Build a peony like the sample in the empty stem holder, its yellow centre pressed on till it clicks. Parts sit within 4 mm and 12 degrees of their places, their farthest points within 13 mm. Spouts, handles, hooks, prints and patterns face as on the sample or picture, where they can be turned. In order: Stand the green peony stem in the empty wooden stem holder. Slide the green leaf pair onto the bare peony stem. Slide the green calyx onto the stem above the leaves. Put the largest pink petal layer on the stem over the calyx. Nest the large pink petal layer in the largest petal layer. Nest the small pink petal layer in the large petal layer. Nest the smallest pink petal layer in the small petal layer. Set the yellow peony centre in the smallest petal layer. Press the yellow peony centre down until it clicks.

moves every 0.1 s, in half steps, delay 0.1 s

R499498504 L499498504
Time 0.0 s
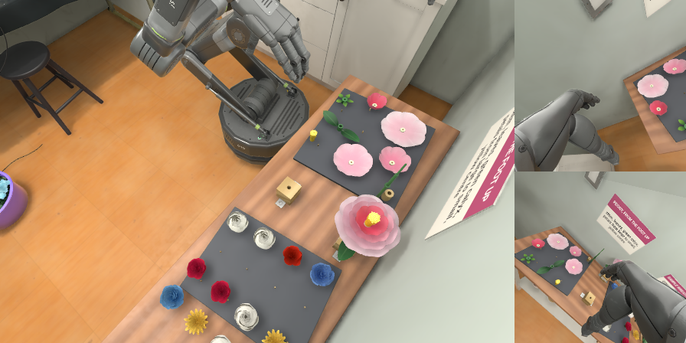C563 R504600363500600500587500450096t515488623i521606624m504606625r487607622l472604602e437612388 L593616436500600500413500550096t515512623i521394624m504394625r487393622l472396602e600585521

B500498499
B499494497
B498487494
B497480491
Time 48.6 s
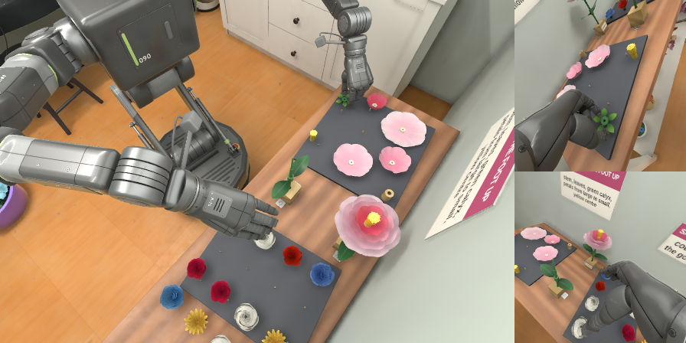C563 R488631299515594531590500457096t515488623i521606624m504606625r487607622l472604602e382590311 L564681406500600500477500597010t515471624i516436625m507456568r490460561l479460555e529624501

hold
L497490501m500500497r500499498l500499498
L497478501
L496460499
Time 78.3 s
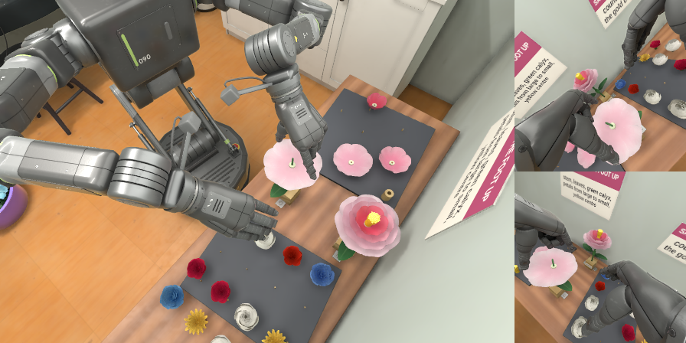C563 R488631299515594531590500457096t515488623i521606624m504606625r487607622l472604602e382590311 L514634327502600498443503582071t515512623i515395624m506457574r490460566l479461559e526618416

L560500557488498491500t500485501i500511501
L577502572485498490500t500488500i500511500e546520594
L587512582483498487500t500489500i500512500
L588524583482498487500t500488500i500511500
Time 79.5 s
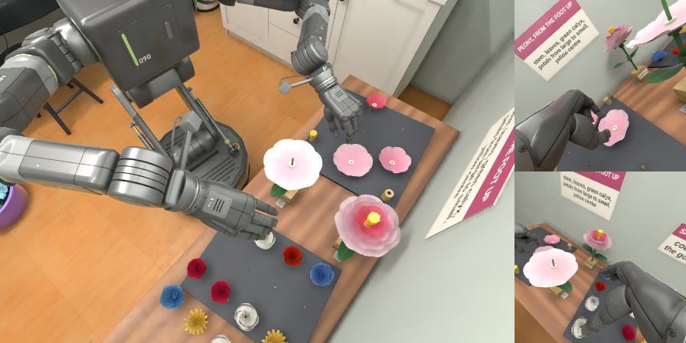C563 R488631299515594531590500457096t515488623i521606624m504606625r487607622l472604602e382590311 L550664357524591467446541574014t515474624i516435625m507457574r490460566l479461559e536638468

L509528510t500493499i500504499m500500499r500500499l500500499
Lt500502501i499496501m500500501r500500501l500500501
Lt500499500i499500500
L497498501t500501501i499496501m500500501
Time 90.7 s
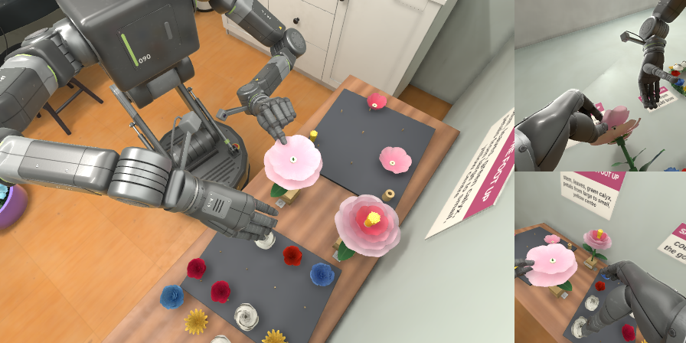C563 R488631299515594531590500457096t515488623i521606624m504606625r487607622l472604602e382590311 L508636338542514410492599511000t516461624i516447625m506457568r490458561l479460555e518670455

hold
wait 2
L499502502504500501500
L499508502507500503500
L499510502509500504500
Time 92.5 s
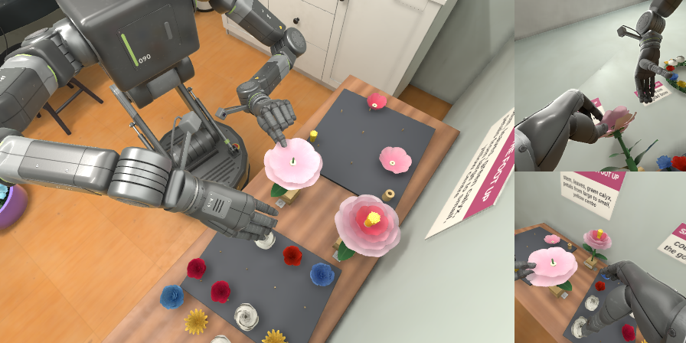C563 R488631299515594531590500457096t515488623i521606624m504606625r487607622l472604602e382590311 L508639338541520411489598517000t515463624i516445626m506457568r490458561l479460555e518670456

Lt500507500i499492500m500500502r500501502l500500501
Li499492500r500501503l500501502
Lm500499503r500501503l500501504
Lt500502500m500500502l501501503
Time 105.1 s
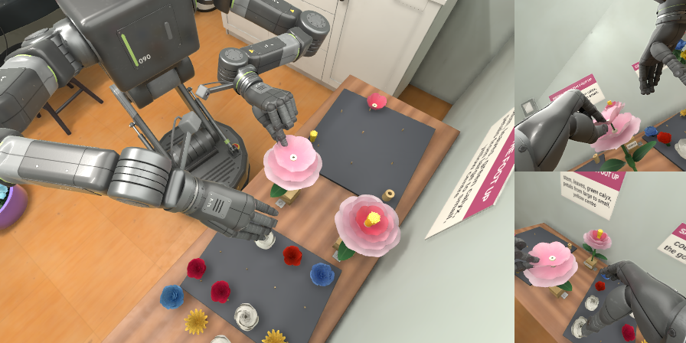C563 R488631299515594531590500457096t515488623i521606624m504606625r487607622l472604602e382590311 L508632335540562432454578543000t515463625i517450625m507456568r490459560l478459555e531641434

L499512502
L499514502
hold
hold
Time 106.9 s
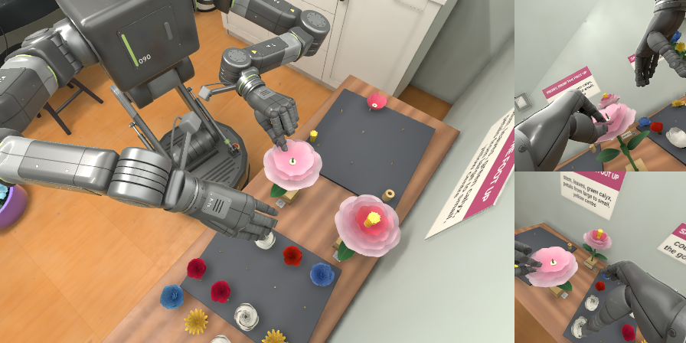C563 R488631299515594531590500457096t515488623i521606624m504606625r487607622l472604602e382590311 L508636335535568436450572549000t515463624i517450625m507456568r490459560l478459555e531641434

Lt500501500i501500500
Lt500502500i500499500
Lt500502500
Lt500503500i499498501
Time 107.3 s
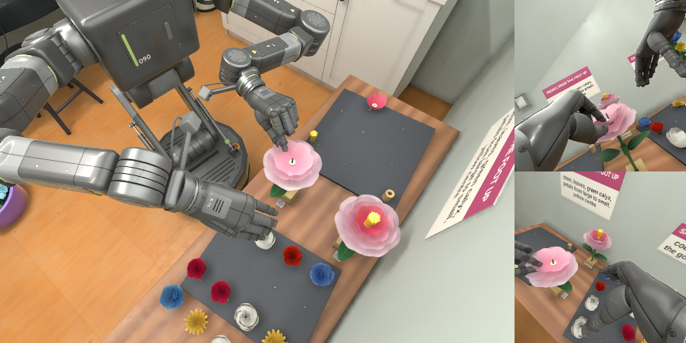C563 R488631299515594531590500457096t515488623i521606624m504606625r487607622l472604602e382590311 L508636335535568436450572549000t514464625i517448626m507456568r490459560l478459555e531641434

Lt500505500i499494501m500500501r500500501l500500501
Lt501508500i499489500m500500503r500500502l500501502
Lt501505500m500500504l501502503
Lt500501500i499493499m500500504r500500502l501501503
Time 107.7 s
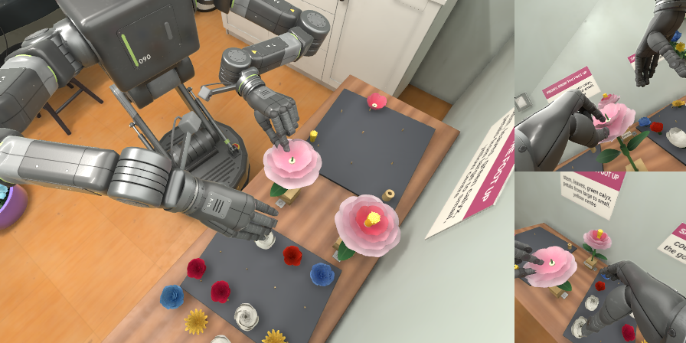C563 R488631299515594531590500457096t515488623i521606624m504606625r487607622l472604602e382590311 L508636335535568436450572549007t515471625i516441627m507456570r490459562l478460556e531641434

Lt500498500r500500502
Lr500500502l500500502
Lm500500501r500500502
hold
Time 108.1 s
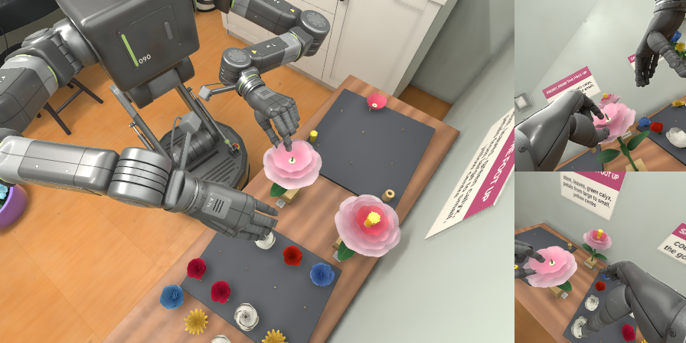C563 R488631299515594531590500457096t515488623i521606624m504606625r487607622l472604602e382590311 L508636335535568436450572549009t515470625i515437626m507456573r490459564l478461559e531641434

L499496504r500501501
L494490511r500501501
L485482516
L479472522
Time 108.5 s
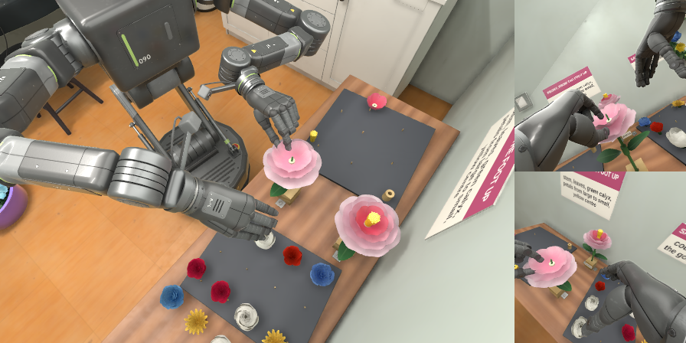C563 R488631299515594531590500457096t515488623i521606624m504606625r487607622l472604602e382590311 L507635336535568436450572549008t515470625i515436626m507456574r490460566l478461560e531641434

L477466526
L487456534502498501500
L506454541503494503500e512470509
L548464542507490505500e521468536
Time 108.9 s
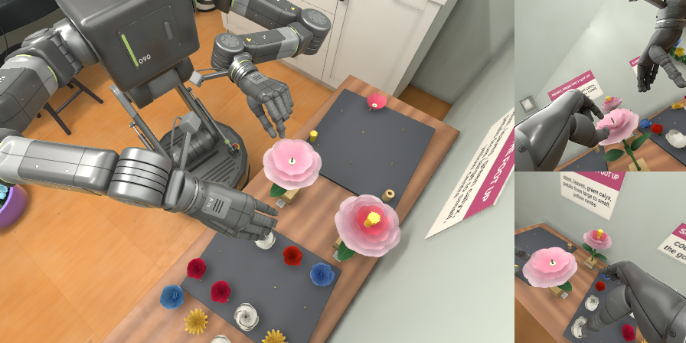C563 R488631299515594531590500457096t515488623i521606624m504606625r487607622l472604602e382590311 L504629341536569437449571549008t515470625i515436626m507456574r490460566l478461560e531639433

L590484540510486508500e527474564
L614500539514484509500e527484576
L618506538514482509500e523486579
L613516547514482509500e516488581
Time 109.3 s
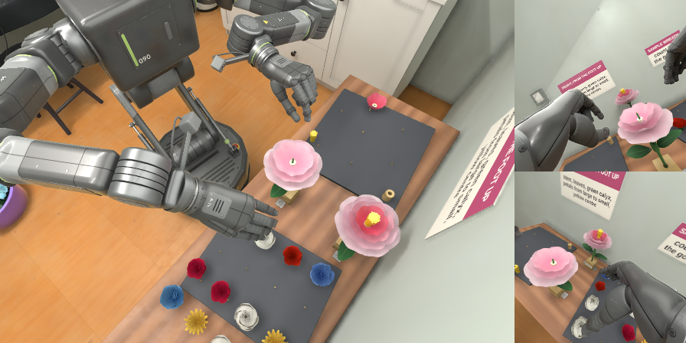C563 R488631299515594531590500457096t515488623i521606624m504606625r487607622l472604602e382590311 L521626348537575445441565548008t515470625i515436626m507456574r490460566l478461560e536634443

L602528554512482509500e510494581
L589542564512482509500e507500584
L581552569512482509500e502502584
L574562575514482508500e498500585
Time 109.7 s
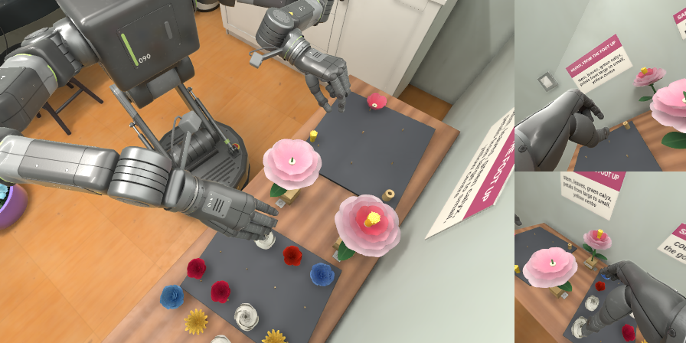C563 R488631299515594531590500457096t515488623i521606624m504606625r487607622l472604602e382590311 L540633359538581455432557546008t515470625i515436626m507456574r490460566l478461560e538632458

L569566577514482508500
L565564576512484509500
L567564577512484509500
L567564577512484509500
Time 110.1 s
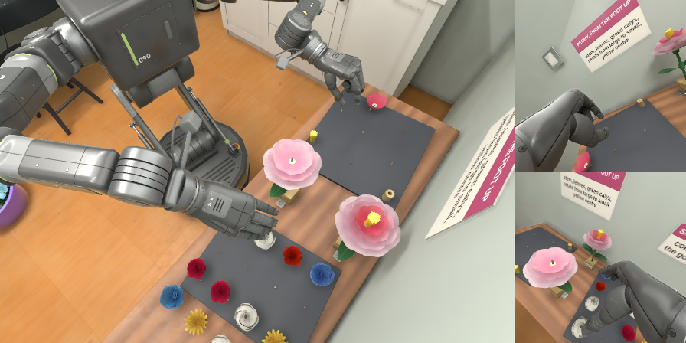C563 R488631299515594531590500457096t515488623i521606624m504606625r487607622l472604602e382590311 L553646374538586467424549542008t515470625i515436626m507456574r490460566l478461560e537632474

L566566579514482508500
L565564576512482509500
L565564576512482509500
L564562573512484509500
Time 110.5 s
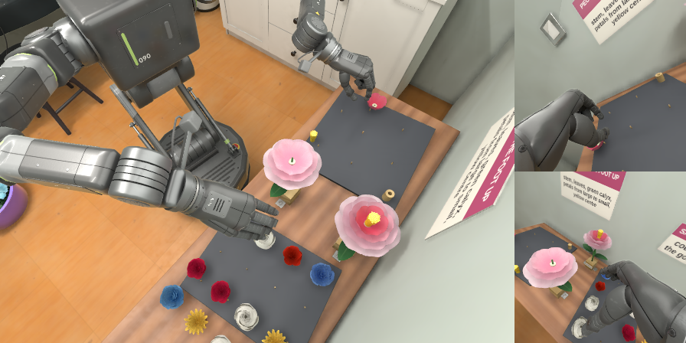C563 R488631299515594531590500457096t515488623i521606624m504606625r487607622l472604602e382590311 L566659389536591478417542537008t515470625i515436626m507456574r490460566l478461560e534630487

L559558570512486507500
L548546554511488506500e493486523
L533532538507492505500
L516514519504494501500
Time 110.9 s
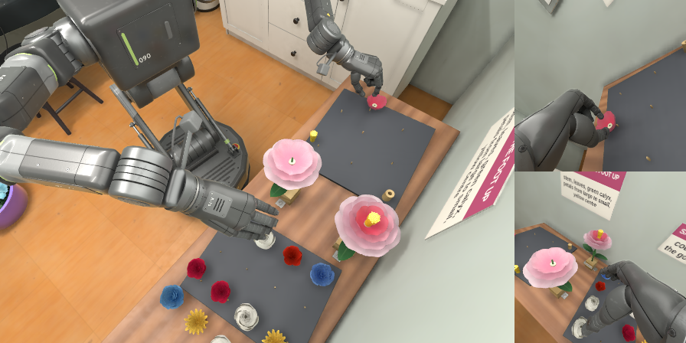C563 R488631299515594531590500457096t515488623i521606624m504606625r487607622l472604602e382590311 L577670401533594488412535532008t515470625i515436626m507456574r490460566l478461560e531628494

hold
hold
hold
hold
hold
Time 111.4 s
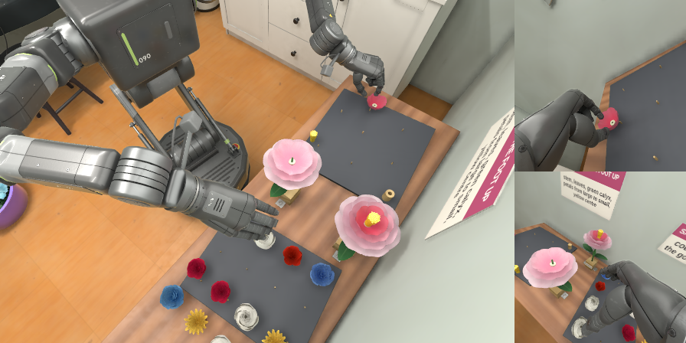C563 R488631299515594531590500457096t515488623i521606624m504606625r487607622l472604602e382590311 L579671403532594489411534531008t515470625i515436626m507456574r490460566l478461560e531627495

L496496499
L494496498
hold
hold
hold
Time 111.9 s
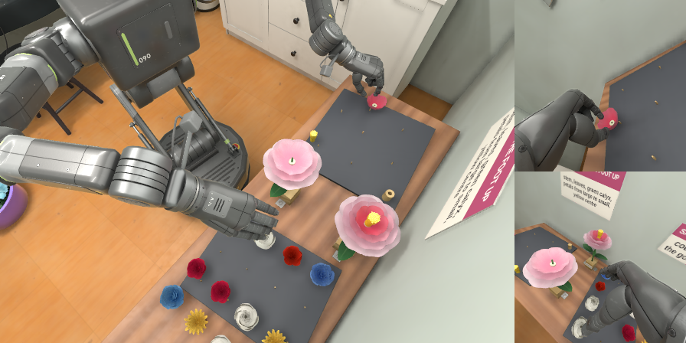C563 R488631299515594531590500457096t515488623i521606624m504606625r487607622l472604602e382590311 L578671402532594489411534531008t515470625i515436626m507456574r490460566l478461560e531628495

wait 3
L497512501
L498526499
L500536500
L503530499
L503518499
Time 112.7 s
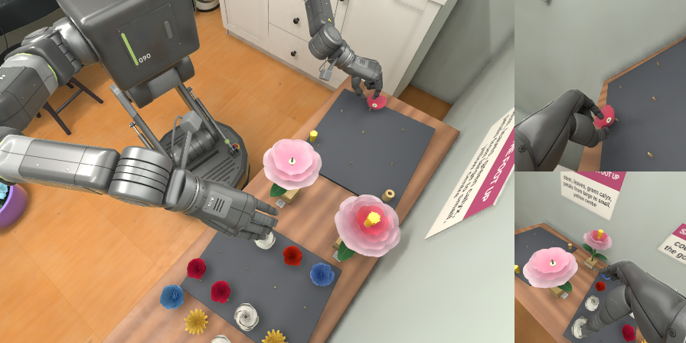C563 R488631299515594531590500457096t515488623i521606624m504606625r487607622l472604602e382590311 L578675402532594489411534531008t515470625i515436626m507456574r490460566l478461560e531629494

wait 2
L497498501
hold
Lt500494500i501507500
hold
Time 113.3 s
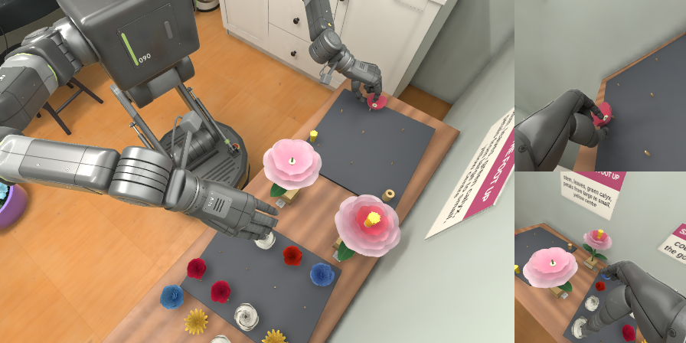C563 R488631299515594531590500457096t515488623i521606624m504606625r487607622l472604602e382590311 L579678402532594489411534531008t515470625i515436626m507456574r490460566l478461560e531630494

Lt500494500i501508500
Lt500494500i501507500
Lt500495500i501506499
Lt500494500
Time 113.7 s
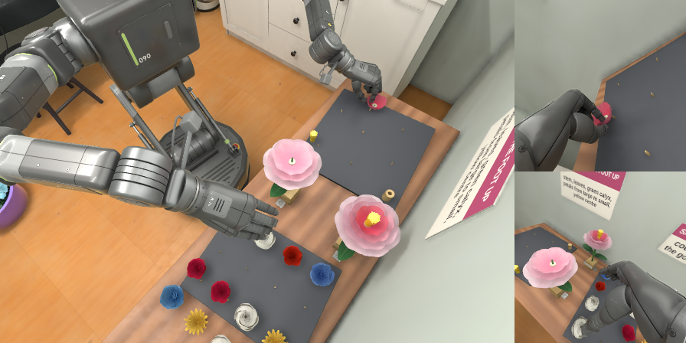C563 R488631299515594531590500457096t515488623i521606624m504606625r487607622l472604602e382590311 L579678402532594489411534531000t515463625i516445626m507456574r490460566l478461560e531630494

Lt500496498i500505498
Lt501494497m500500497r500500498l501500498
Li501504499r500500497
Lm500500497r500500497l501500497
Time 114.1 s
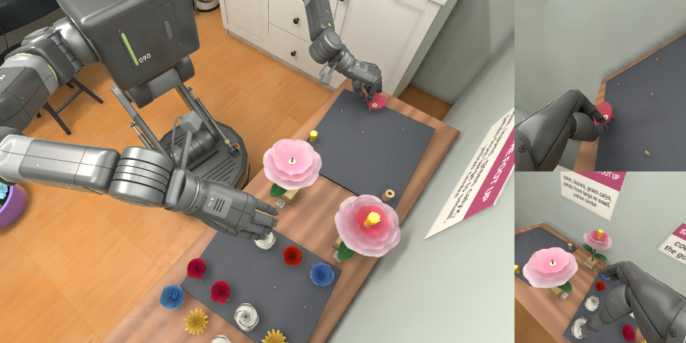C563 R488631299515594531590500457096t515488623i521606624m504606625r487607622l472604602e382590311 L579678402533594489411534531000t515463625i517449625m507456573r490460566l478461559e531630494

Lm500500497r500500497
L496496499
L496486499r500499498l500499499
L496474499500502500500
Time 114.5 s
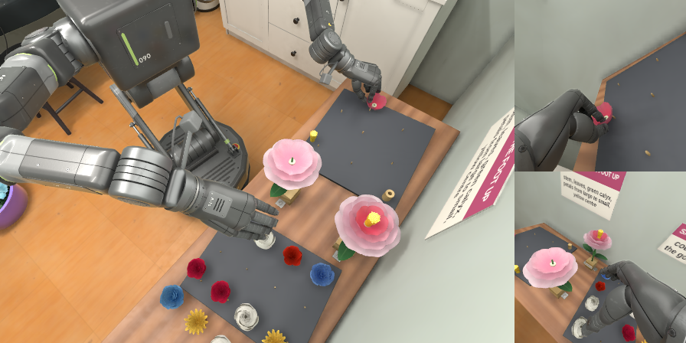C563 R488631299515594531590500457096t515488623i521606624m504606625r487607622l472604602e382590311 L579678402533594489411534531000t515462624i517448626m507456569r490460562l479461556e531630494

L497456501
L493444497
L476430478498504499500
L453424454498510499500
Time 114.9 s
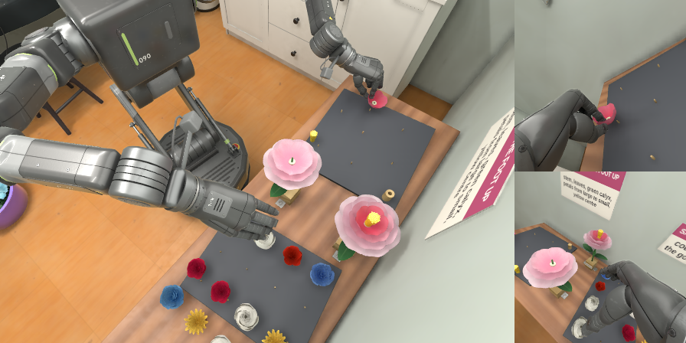C563 R488631299515594531590500457096t515488623i521606624m504606625r487607622l472604602e382590311 L579672402532594489411534532000t515461624i517448626m507456569r490459561l479460555e531628494

L436422437498516499500
L427426432498516499500e519502450
L428426430498516499500
L428426430498516499500
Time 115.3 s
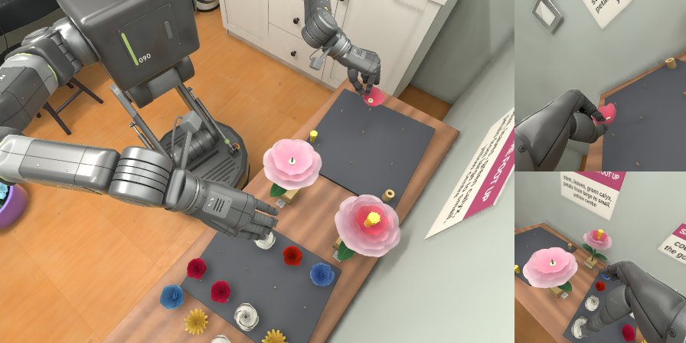C563 R488631299515594531590500457096t515488623i521606624m504606625r487607622l472604602e382590311 L568658392532594485414535538000t515461624i517448626m507456569r490459561l479460555e534628488

L426426429498518499500
L424426429498518499500
L426428429498516499500
L426426429496516499500e511486410
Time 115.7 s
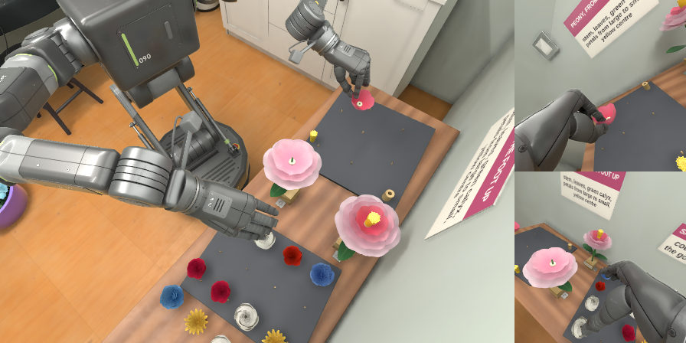C563 R488631299515594531590500457096t515488623i521606624m504606625r487607622l472604602e382590311 L555644378530593481419536547000t515461624i517448626m507456569r490459561l479460555e538629474

L426426429496516499500e507478408
L426426431497518501500e503474407
L427428432497518501500e497472407
L426430429498518499500
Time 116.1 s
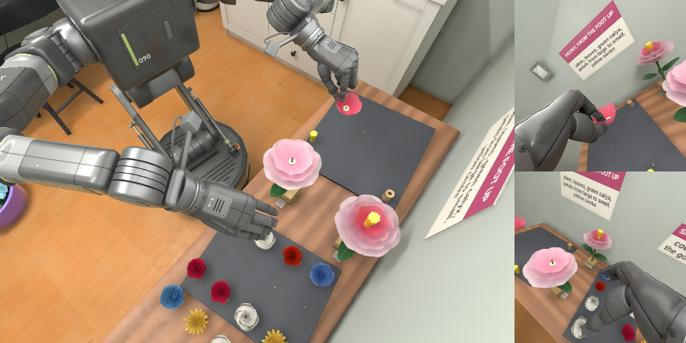C563 R488631299515594531590500457096t515488623i521606624m504606625r487607622l472604602e382590311 L541630364528593476425537555000t515461624i517448626m507456569r490459561l479460555e539625457

L423436426496516499500
L418450422496518499500
L415472419496518499500
L415492419498518499500e470488416
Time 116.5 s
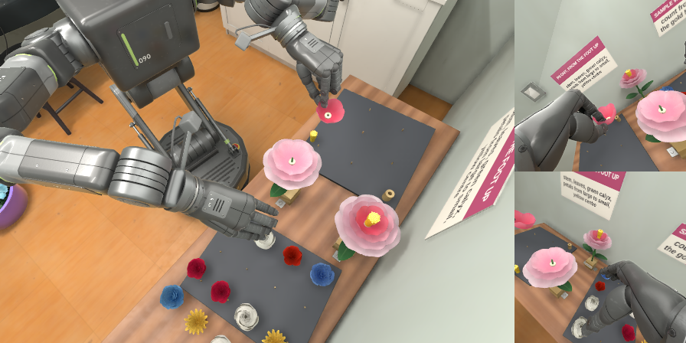C563 R488631299515594531590500457096t515488623i521606624m504606625r487607622l472604602e382590311 L527619350526592471432538562000t515461624i517448626m507456569r490459561l479460555e537620438

L418510422498516499500e469496424
L427522432496514499500e470506437
L451534456496510499500
L475538480
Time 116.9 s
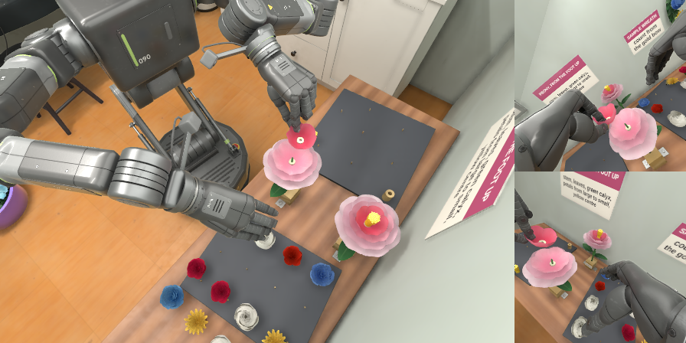C563 R488631299515594531590500457096t515488623i521606624m504606625r487607622l472604602e382590311 L512620334523592468439539569000t515461624i517448626m507456569r490459561l479460555e531619423

L497526497
L501512503
hold
hold
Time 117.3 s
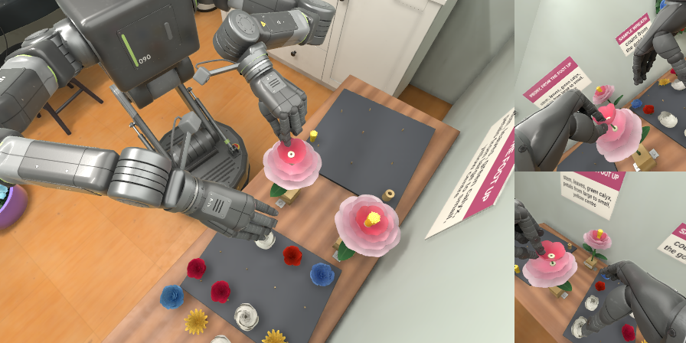C563 R488631299515594531590500457096t515488623i521606624m504606625r487607622l472604602e382590311 L509625331523591466441540570000t515461624i517448626m507456569r490459561l479460555e530622422

hold
hold
Lt502495499m500500499l500500499
L502498505
hold
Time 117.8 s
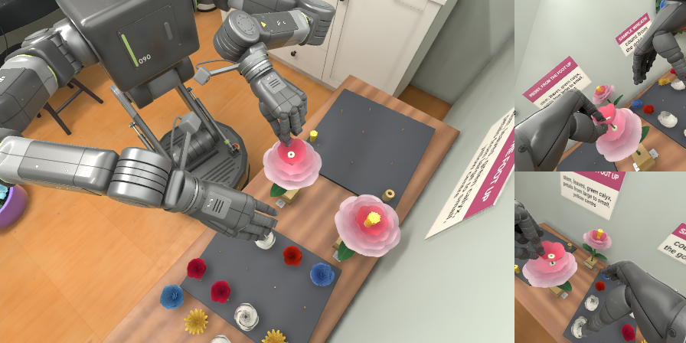C563 R488631299515594531590500457096t515488623i521606624m504606625r487607622l472604602e382590311 L509625331523591466441540570000t515461624i517448626m507456568r490459561l478460555e530622422

hold
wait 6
L503504503
L505510504
L505514504
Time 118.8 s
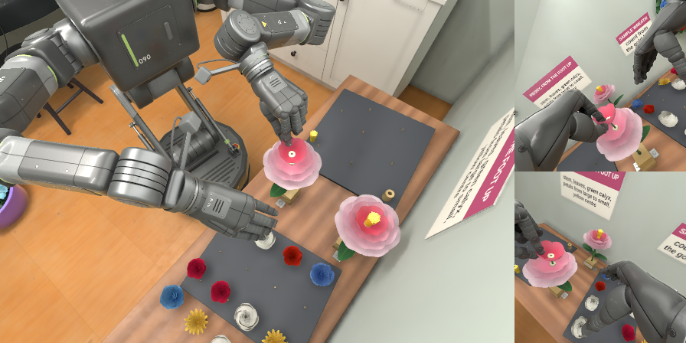C563 R488631299515594531590500457096t515488623i521606624m504606625r487607622l472604602e382590311 L509626332523591466441540570000t516461624i517448626m507456568r490459561l478460555e530623422

L501510503
L501508503
L499506502499500502500
L499508504
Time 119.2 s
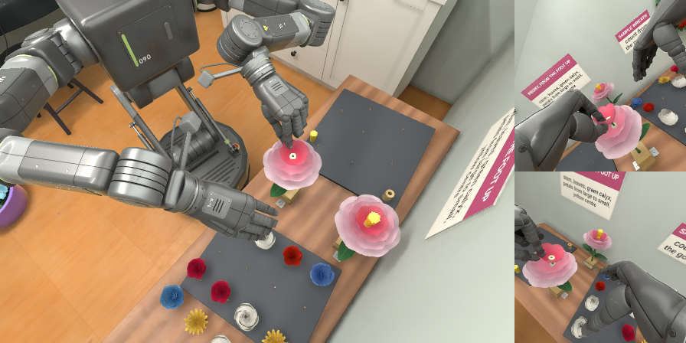C563 R488631299515594531590500457096t515488623i521606624m504606625r487607622l472604602e382590311 L510628332523591466441540570000t516461624i517448626m507456568r490459561l478460555e530624423

L499510504
L501514503
L501516503
hold
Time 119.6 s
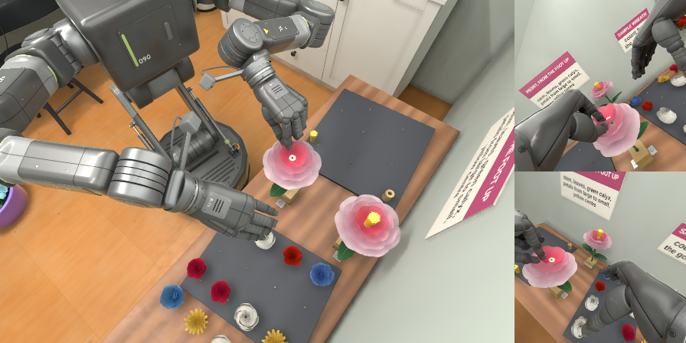C563 R488631299515594531590500457096t515488623i521606624m504606625r487607622l472604602e382590311 L510631332522592466441540570000t516461624i517448626m507456568r490459561l478460555e530626424

hold
L499498502
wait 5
Lt501497499i500502499
Lt499500500i500499500
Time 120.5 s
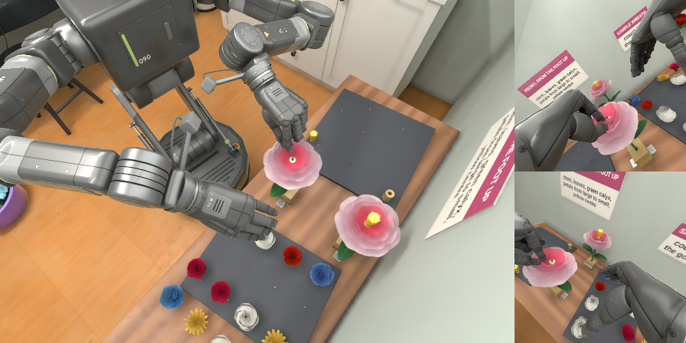C563 R488631299515594531590500457096t515488623i521606624m504606625r487607622l472604602e382590311 L510632332522592466441540570000t516461624i517448626m507456568r490459561l478460555e530627424

Lt500501500
Lt501501500i500497501
Lt501501500i500496501
Lt500502499i499495500
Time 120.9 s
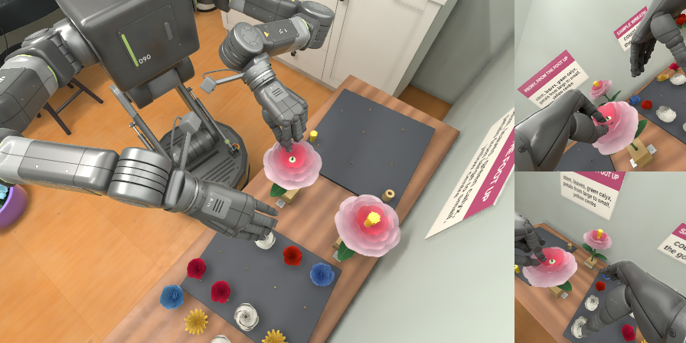C563 R488631299515594531590500457096t515488623i521606624m504606625r487607622l472604602e382590311 L510632332522592466441540570000t515464625i517449626m507456568r490459561l478460555e530627424

Lt500508500i498487500m500500502r500500502l500500502
Lt500513500i498483500m500500504r500501503l501501502
Lt500510500i499486499m500500505r500501504l501501504
Lt499505500m500501503r500500502
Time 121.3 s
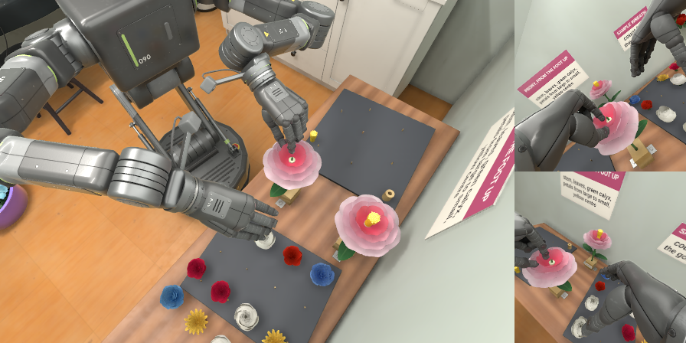C563 R488631299515594531590500457096t515488623i521606624m504606625r487607622l472604602e382590311 L510632332522592466441540570009t516471625i516438626m507456570r490460562l478460556e530627424

Lm499500502r500500502
Ll500500501
Lr500500501
Lm500500501
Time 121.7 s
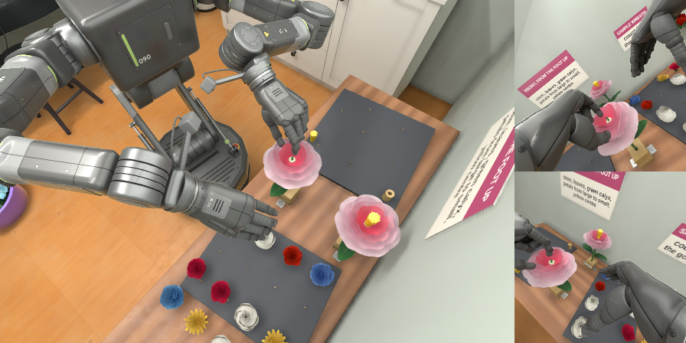C563 R488631299515594531590500457096t515488623i521606624m504606625r487607622l472604602e382590311 L510632332522592466441540570018t515476625i516431626m506456574r490460565l479461559e530627424

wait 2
L498492506
L495482509
L490464515
L484446520
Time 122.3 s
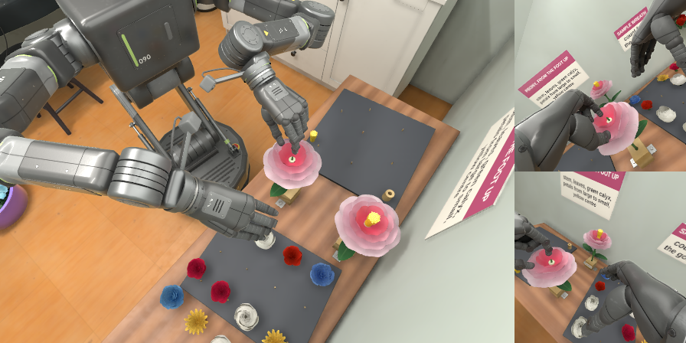C563 R488631299515594531590500457096t515488623i521606624m504606625r487607622l472604602e382590311 L510631333522592466441540570018t515476625i516430626m506456574r490460566l479461559e530626424

L501444537503500503500e510466512
L533462560509502505500e525476548
L566484581514504509500e536490584
L580504588515504510500
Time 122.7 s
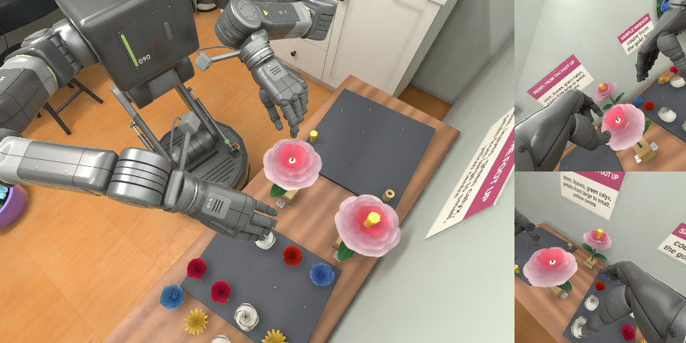C563 R488631298515594531590500457096t515488623i521606624m504606625r487607622l472604602e382590311 L510622339520593468440537571018t515476625i516430626m506456574r490460566l479461559e532621427

L581526586517504511500
L569550577520504510500
L552574565520506510500
L536594552520506510500
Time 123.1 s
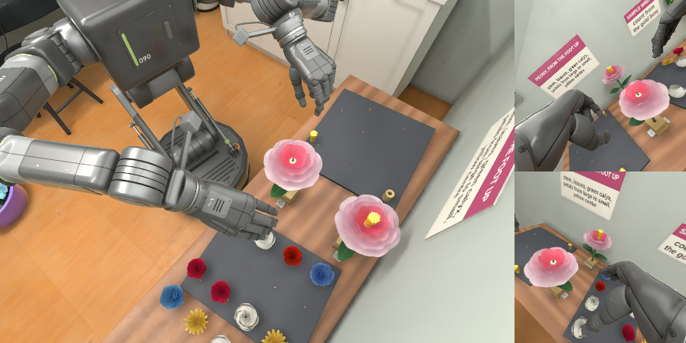C563 R488631299515594531590500457096t515488623i521606624m504606625r487607622l472604602e382590311 L525627355513597478440525576018t515476625i516430626m506456574r490460566l479461559e538623446

L525608542517504511500
L519612535517504511500e497534554
L518612532517504511500e496530550
L516604532516504508500e494526543
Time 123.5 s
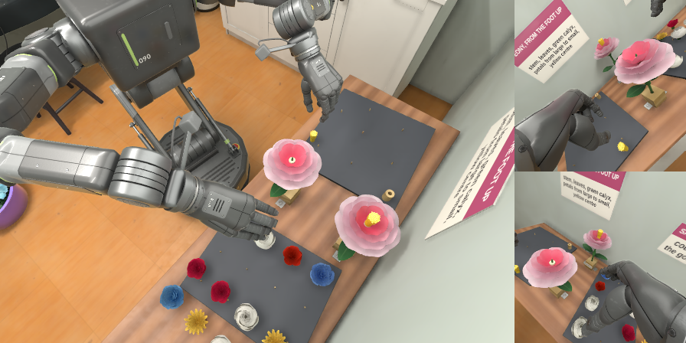C563 R488631299515594531590500457096t515488623i521606624m504606625r487607622l472604602e382590311 L530647364506599490442512580018t515476625i516430626m506456574r490460566l479461559e538631458

L512590526514502508500
L507566520509502504500
L506540513506502502500
L502518507
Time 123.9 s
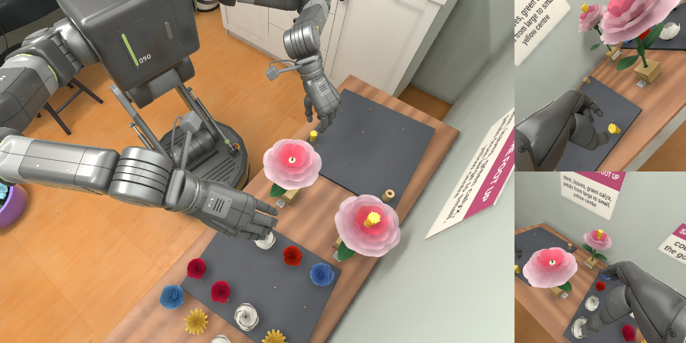C563 R488631299515594531590500457096t515488623i521606624m504606625r487607622l472604602e382590311 L533664369500600499443501582018t515476625i516430626m506456574r490460566l479461559e537635465

hold
hold
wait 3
L498496499
hold
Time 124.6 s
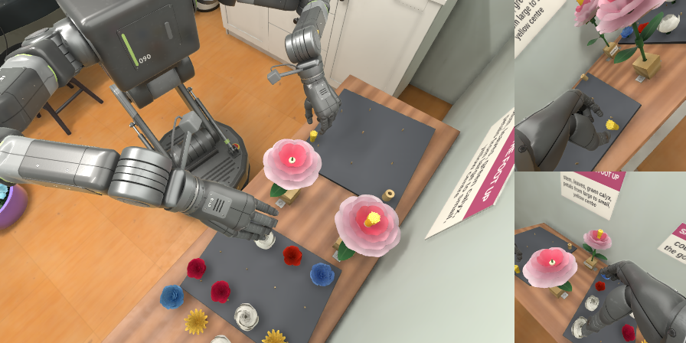C563 R488631299515594531590500457096t515488623i521606624m504606625r487607622l472604602e382590311 L533667370500600500443500582018t515476625i516430626m506456574r490460566l479461559e537636466

hold
hold
L497498501
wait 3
L498512499
L496526499
L496534499
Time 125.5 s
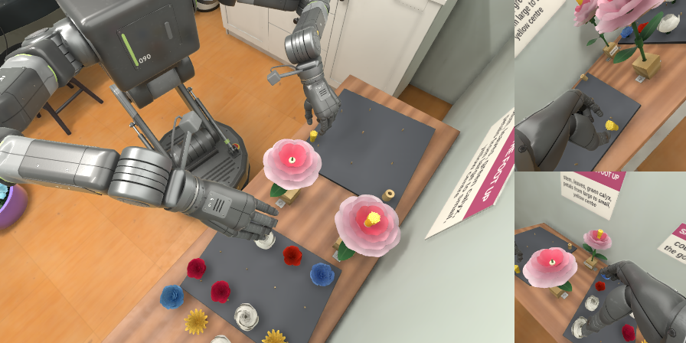C563 R488631299515594531590500457096t515488623i521606624m504606625r487607622l472604602e382590311 L533668370500600500443500582018t515476625i516430626m506456574r490460566l479461559e537636466

L498530499
L498526499
L498518499
L497510501
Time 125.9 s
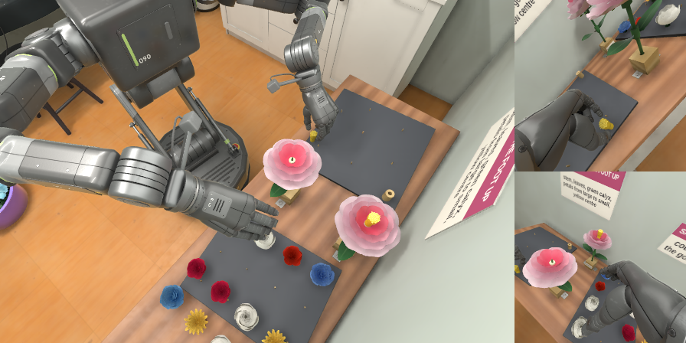C563 R488631299515594531590500457096t515488623i521606624m504606625r487607622l472604602e382590311 L533674369500600500443500582018t515476625i516430626m506456574r490460566l479461559e536639466

hold
hold
hold
Lt500496500i499504500
Lt500494500i499506500
